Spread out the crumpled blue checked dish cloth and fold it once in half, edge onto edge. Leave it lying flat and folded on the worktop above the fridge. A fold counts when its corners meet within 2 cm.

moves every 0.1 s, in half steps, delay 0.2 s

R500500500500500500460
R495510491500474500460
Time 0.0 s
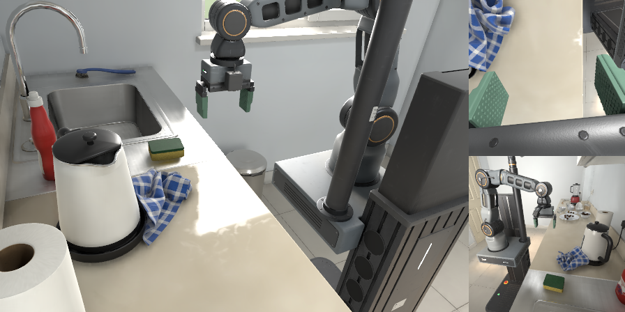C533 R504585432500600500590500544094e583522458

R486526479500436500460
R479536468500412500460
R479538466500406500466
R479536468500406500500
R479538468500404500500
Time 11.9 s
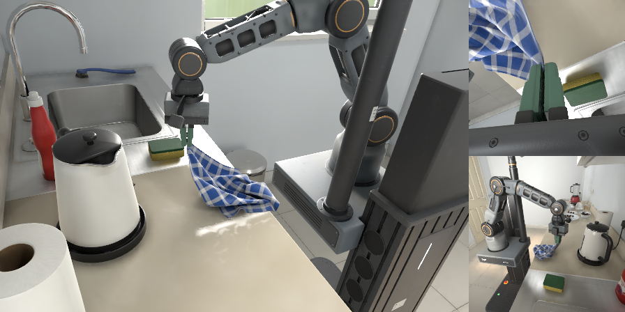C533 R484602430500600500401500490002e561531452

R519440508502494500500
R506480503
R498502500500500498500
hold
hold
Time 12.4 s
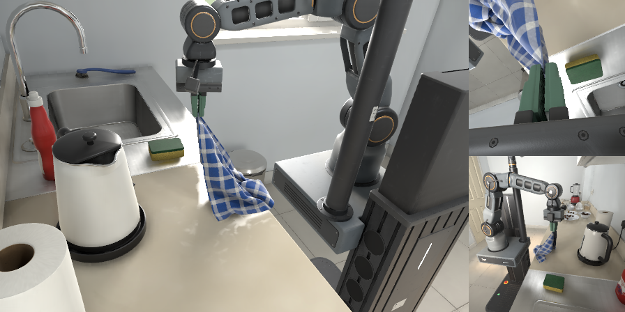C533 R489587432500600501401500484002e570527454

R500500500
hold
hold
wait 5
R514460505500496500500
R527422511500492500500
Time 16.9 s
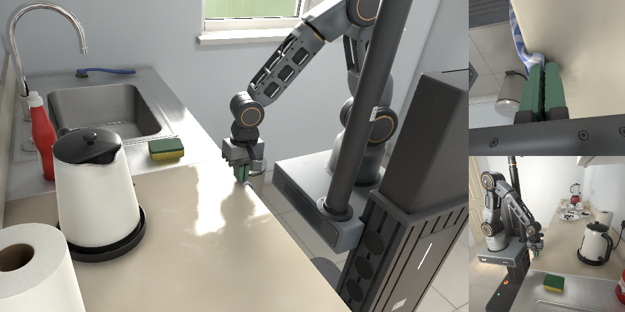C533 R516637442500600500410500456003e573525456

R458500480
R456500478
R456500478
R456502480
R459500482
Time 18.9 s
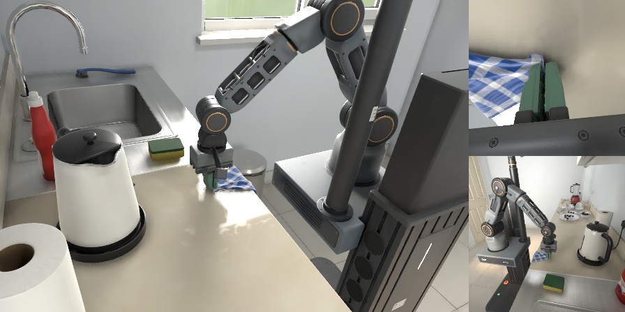C533 R498637433500600500410500456003e559533451

hold
hold
hold
hold
hold
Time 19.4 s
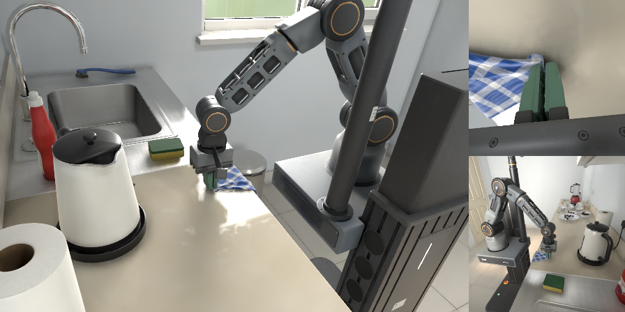C533 R498637433500600500410500456003e559533451

hold
hold
R477500490
R454500478
R444502473
R446500473
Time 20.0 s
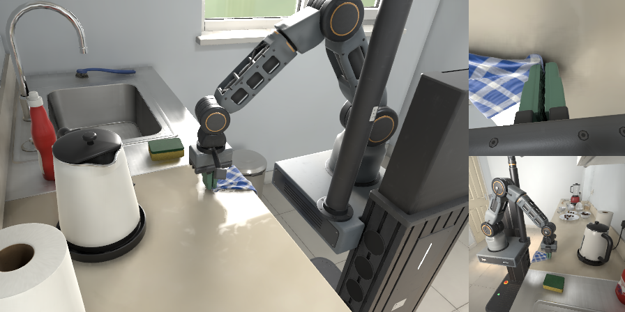C533 R496637432500600500410500456003e558534450

R446500473
R444500473
R444500473
R450500471
R463502464500496502500
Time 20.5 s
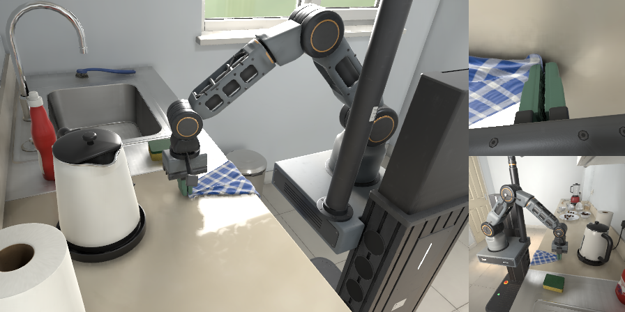C533 R481637424500600500410500456003e548542446

R478500454500492502500
R499500442500482500500
R516500433500474500500
R529500428500470500500
R533498427500470500500
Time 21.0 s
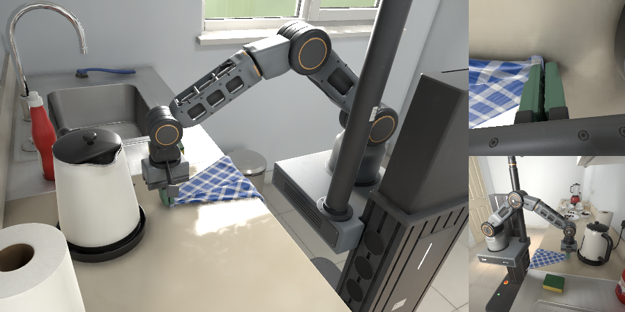C533 R473637413500600500413500450003e543549441

R533500425498470500500
R535500423498470500500
R535500421500472500500
R535500423500472500500
R531500429496472500500
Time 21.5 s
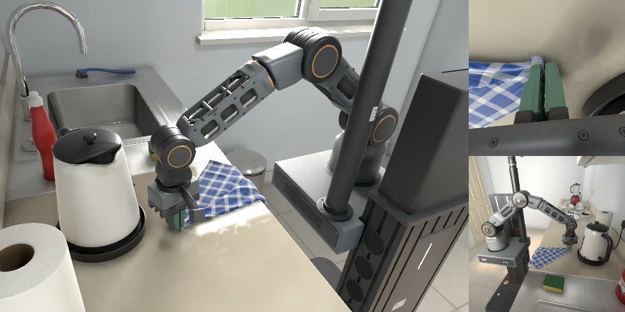C533 R481637393500600500431500428003e547550432

R528500436492470497500
R523498442488468497500
R521498446486468497500
R519498450486468497500
R518498454486470495500
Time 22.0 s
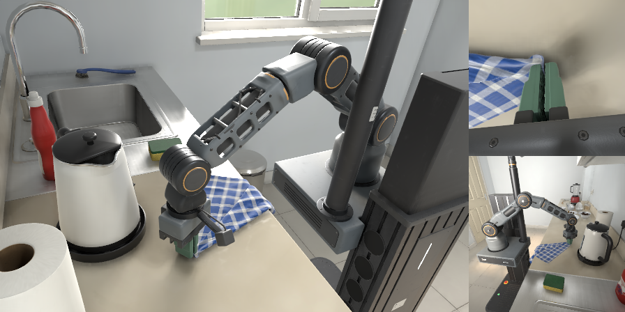C533 R490637374502600496453497412002e550553424

R513498471490482497500
hold
hold
hold
hold
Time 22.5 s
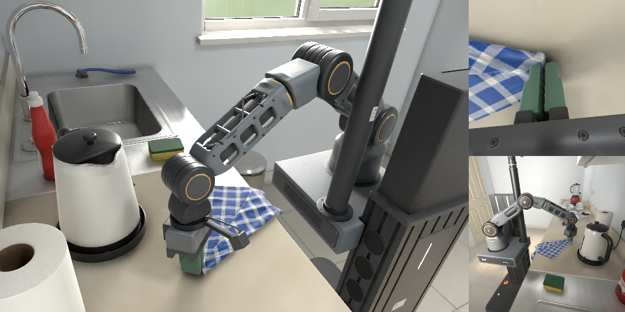C533 R493637365506599487472489405002e550554421

hold
hold
hold
hold
hold
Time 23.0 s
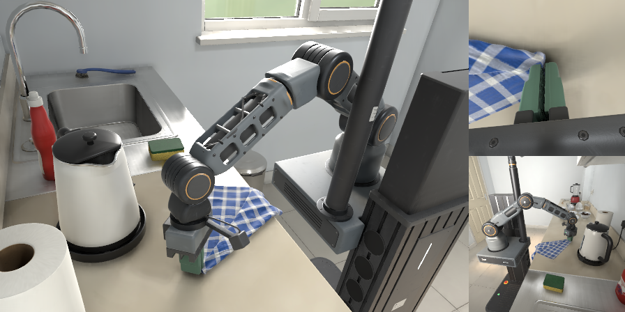C533 R493637365506599487471489405002e550554421

hold
hold
hold
hold
hold
